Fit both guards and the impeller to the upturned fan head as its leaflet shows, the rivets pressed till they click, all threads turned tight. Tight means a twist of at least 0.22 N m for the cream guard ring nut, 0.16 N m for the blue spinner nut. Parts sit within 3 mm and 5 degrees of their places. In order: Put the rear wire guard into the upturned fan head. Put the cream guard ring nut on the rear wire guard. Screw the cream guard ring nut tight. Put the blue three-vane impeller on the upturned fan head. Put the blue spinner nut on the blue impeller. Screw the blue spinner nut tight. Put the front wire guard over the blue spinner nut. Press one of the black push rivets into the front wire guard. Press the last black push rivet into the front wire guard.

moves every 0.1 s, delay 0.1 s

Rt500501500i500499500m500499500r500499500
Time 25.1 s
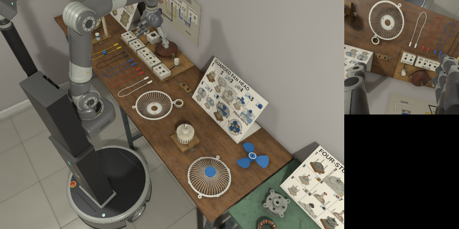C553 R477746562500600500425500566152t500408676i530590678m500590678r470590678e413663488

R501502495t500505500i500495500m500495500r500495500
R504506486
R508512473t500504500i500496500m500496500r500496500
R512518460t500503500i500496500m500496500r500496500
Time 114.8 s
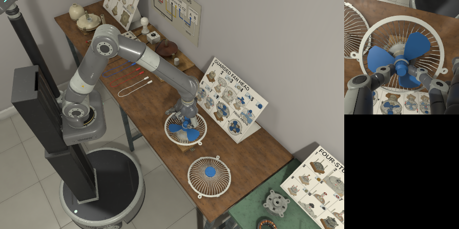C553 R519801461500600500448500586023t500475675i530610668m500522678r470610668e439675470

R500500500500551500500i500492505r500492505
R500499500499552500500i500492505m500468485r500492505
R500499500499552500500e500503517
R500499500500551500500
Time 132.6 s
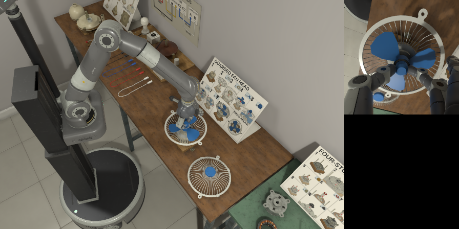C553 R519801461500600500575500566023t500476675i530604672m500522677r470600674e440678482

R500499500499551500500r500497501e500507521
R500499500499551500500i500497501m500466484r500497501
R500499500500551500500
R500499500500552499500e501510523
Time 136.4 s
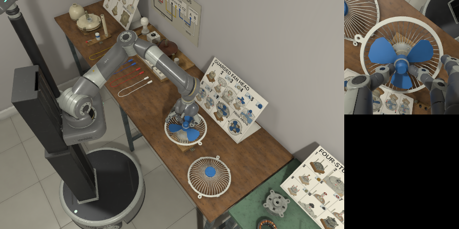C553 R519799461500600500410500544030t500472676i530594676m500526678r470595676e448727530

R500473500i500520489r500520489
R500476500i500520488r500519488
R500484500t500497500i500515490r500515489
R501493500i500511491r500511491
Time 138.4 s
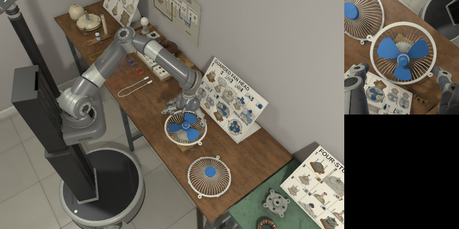C553 R521789457500600500409500541138t500418677i530624657m500579679r470625657e450720525

R523505458500488500500t500507499m500490499
R526506453501484499500t500507499m500490499e532497461
R526507452500481499500t500507500m500489500
R526509452500480499500t500507500m500488500
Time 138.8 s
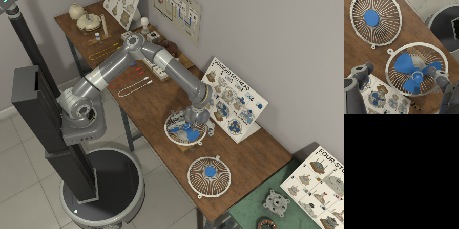C553 R532791437499600500402499519118t500426676i530624657m500567678r470625657e463719507

R526511453500479499500t500507500m500487500
R526514453500479498500t500508500m500488500
R525518456500481498500t500508500m500488500
R522524460499483499500t500509500m500488495
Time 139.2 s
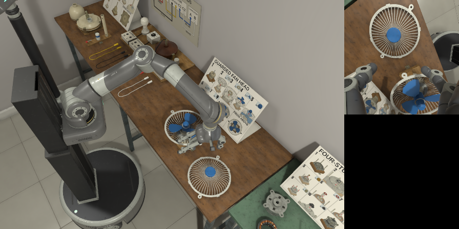C553 R543797417499600500401499488094t500434676i530624657m500552678r470625657e474720486

R519528466499485499500t500509500m500488490
R513531476500489498500t500510500m500493493
R507531487500493498500t500510500m500496493e508519490
R503525495t500510499m500496493
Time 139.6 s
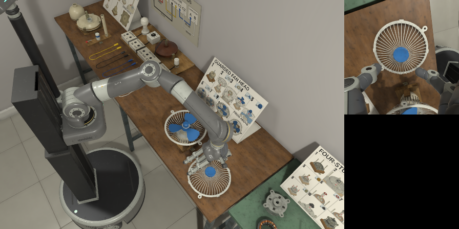C553 R549810405499600500404499470071t500445676i530624657m500539669r470625657e480728474

R501518500499499499500t500511493
R500509500t500512488m500499497
Rt500510490
Rt500506500i500498502m500493498r500498501
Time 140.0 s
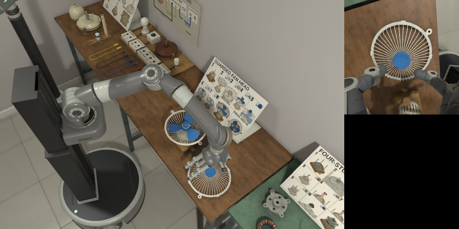C553 R549815405500600500405500470054t500459667i530624657m500536663r470624657e481731474

Rt500497502i500501500m500501500r500500499
R500501500t500500497m500502501r500501499
R500508500t500503496i500499501m500498499r500501500
R500516501t500508496i500494505m500488496r500496504
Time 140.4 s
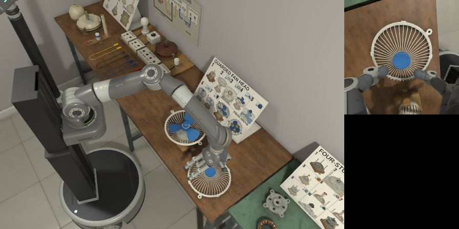C553 R549817405500600500405500470051t500461665i530625657m500535663r470625657e481732475

R500523500t500500496i500500499m500501500r500499500
R500527500t500498497i500502498r500502498
R500522500
R499514500
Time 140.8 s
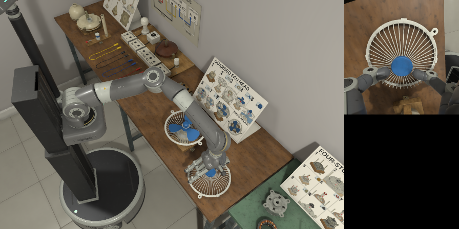C553 R550827405500600500405500470049t500462660i530624657m500535663r470622660e482737474

R499509500
R500507500
R500504500
R500501500
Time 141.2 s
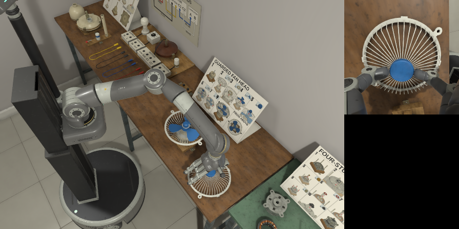C553 R549830405500600500405500470052t500461661i530625657m500536663r470623659e482738475

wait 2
Rt500505497m500496497r500502498
Rt500506497m500500499
hold
Rt500498501m500499500
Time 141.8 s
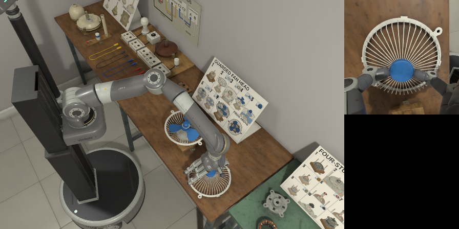C553 R549830405500600500405500470047t500465658i530625657m500535661r470622659e482738475

Rt500500501i500497503m500494498r500501499
Ri500495505r500499500
Rt500502499i500493506r500499501
Rt500503497i500496503m500496498
R500500500i500499501r500501499
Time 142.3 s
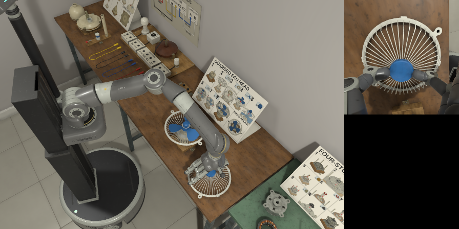C553 R549830405500600500405500470045t500465659i530619662m500533660r470619663e482738475

R500499500t500503498i500498502
Rm500495499
R500498500t500504498i500499501m500494498r500497502
Rm500493498r500496503
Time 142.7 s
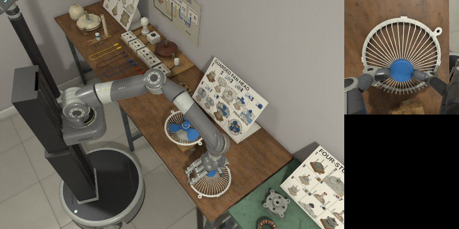C553 R549830405500600500405500470045t500464658i530617664m500533660r470619662e482738475

R500498500t500505498i500500499m500492497r500495504
Ri500499501r500494504
R500498500t500506498i500498501m500491497
Ri500495504m500490497
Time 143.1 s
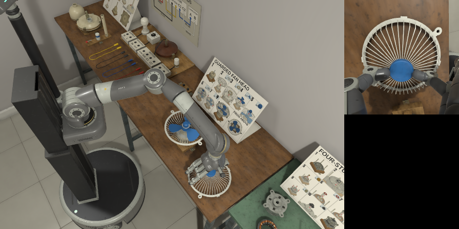C553 R549830405500600500405500470045t500465658i530617663m500533660r470612667e482738475

R500498500t500507497i500497502m500489496r500496502
Rm500488495r500495503
hold
R500498500t500509497i500503498m500487495r500496502
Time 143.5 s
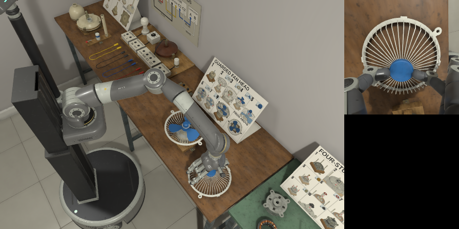C553 R549829405500600500405500470045t500465658i530610669m500532660r470607670e482738475

R500497500i500503498m500486494r500497502
R500496500t500510496i500502499m500485494r500497502
R500495500m500484493r500497502
R500493500t500511496i500499501m500483493r500496502
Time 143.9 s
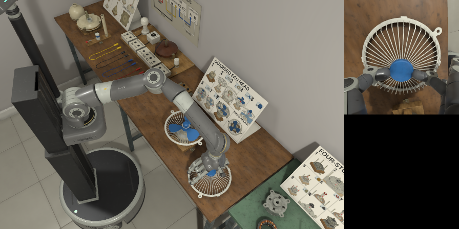C553 R549828405500600500405500470044t500465658i530612668m500532660r470603672e482737475

R499488500
R499483500t500512495i500498501m500482492r500496502
R500484500
R500488500i500499500m500481492r500496502
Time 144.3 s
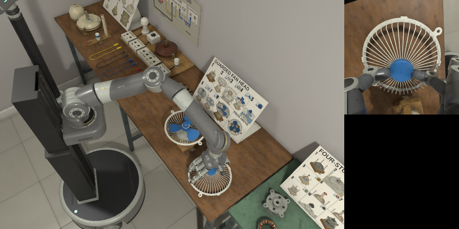C553 R549823405500600499405500470044t500465658i530608670m500533660r470599674e481734475

R500493500
hold
hold
Ri500505497r500498501
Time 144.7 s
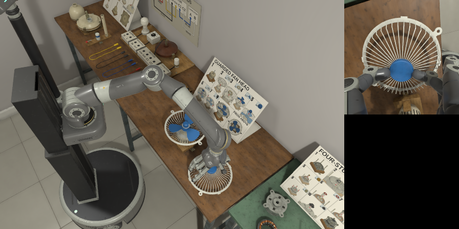C553 R549820405500600499405500470044t500465658i530603674m500532660r470596675e481733475

R500498500
R502493497e501501497
R504485493e501499493
R506474488500498500500
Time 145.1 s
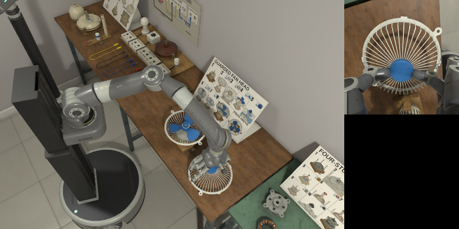C553 R550818404500600499405500470044t500465658i530607671m500532660r470595676e481733473

R507463485500495500500
R506456489501492500500
R504453493501489500500
R502454497500488500500
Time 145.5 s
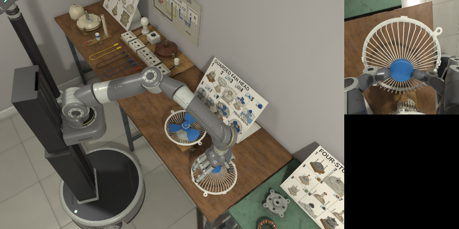C553 R553802399500600500408500461044t500465658i530608671m500532660r470595676e480724465

R499458501500488500500
R496466507500489500500
R493474514500489500500
R487480524500488500500e488481524
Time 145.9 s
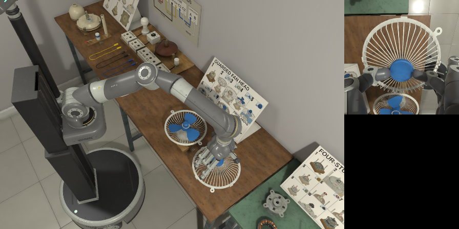C553 R552785401500600500417500445044t500465658i530608671m500532660r470595676e476715466

R481485533500486500500
R478490540500484501500
R477495542500482501500
R477498541500482501500
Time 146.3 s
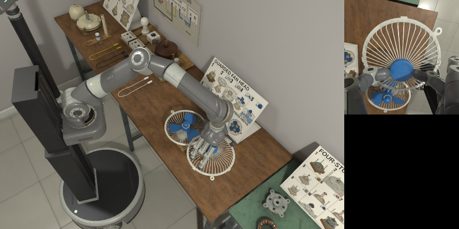C553 R544779416501600500432500427044t500465658i530608671m500532660r470595676e466704482

R477499542500483501500
R477499543500483501500
R476500542500484501500e471482527
R476500541500485501500e471484525
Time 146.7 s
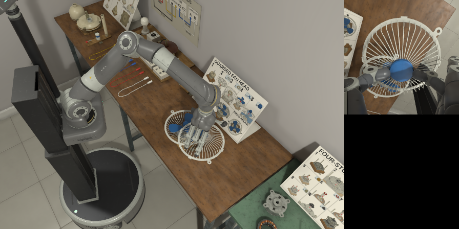C553 R534779434501600500454500411044t500465658i530608671m500532660r470595676e453694495

R477501541500486501500
R478503541500487501500
R479506539501489501500
R483511531501492501500
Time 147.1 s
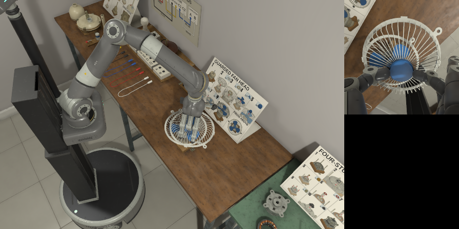C553 R524781453501600500473500404044t500465658i530608671m500532660r470595676e440688503

R488516522500494501500
R494519511
R498519504500498500500
R499516500
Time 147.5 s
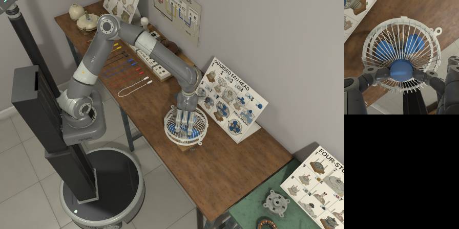C553 R519788461500600500481500402044t500465658i530608671m500532660r470595676e437689507

R499511500
hold
R500500500
hold
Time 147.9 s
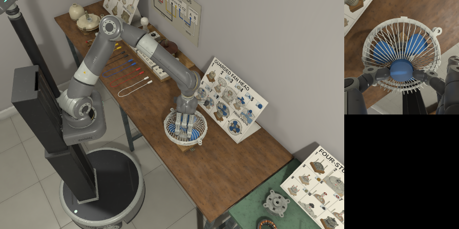C553 R519792461500600500482500402044t500465658i530608671m500532660r470595676e438689507

hold
R500504499
R500507499
R501507499
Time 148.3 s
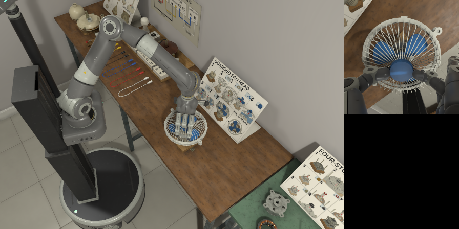C553 R519794461500600500482500402044t500465658i530608671m500532660r470595676e439690508

R500505500
R500504500
R500503500
R500502500
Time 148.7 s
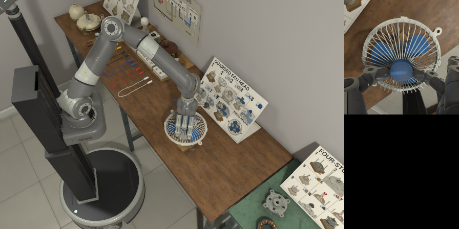C553 R519796461500600500482500402044t500465658i530608671m500533660r470595676e440691508

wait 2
Rt500506498m500490497
Rt500499500m500499500
Rt500499502m500501500
Rt500497505m500503501
Rt500496507m500505504
Rt500492510i500505497m500507509r500509496
Rt500495507i500511492m500506508r500517491
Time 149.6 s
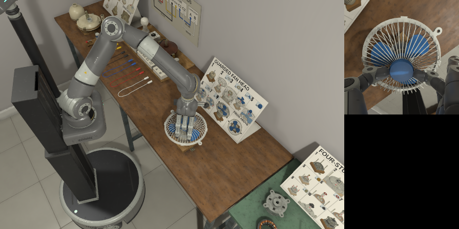C553 R519796461500600500482500402052t500461664i530608670m500536663r470595676e440691508

Rt500494504m500503504r500520488
R500500500t500491503i500506495m500500501r500518487
R500496500t500495500i500505495r500512490
R500488500t500500497i500507494r500508493e496499502
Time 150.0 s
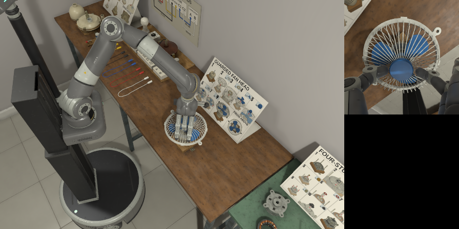C553 R519795461501600500481500402063t500454670i530617664m500541669r470618663e439690507

R500482500t500504496i500507494r500505496
R500484501t500503498
R500489500i500502498
hold
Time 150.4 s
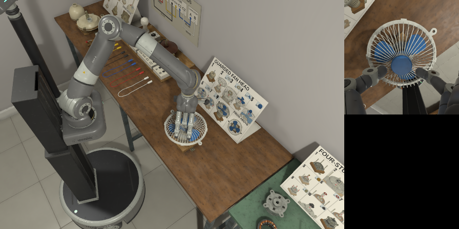C553 R519789461501600500482500402060t500457667i530624658m500541669r470624657e437689507

hold
R500500500
hold
R500499501t500502498m500496494
R500500508t500512491m500488491
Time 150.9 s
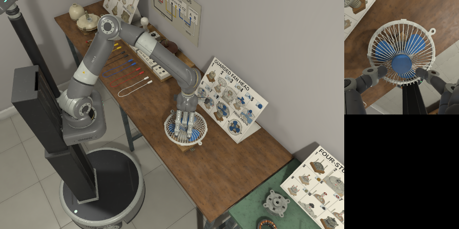C553 R519788461500600500482500402060t500457667i530625657m500540669r470624657e437688507

R500501518500501500500m500489492
R500502533500504500500m500490496
R501503545499506500500t500504498m500494499
R501503551499507500500t500502500m500495500
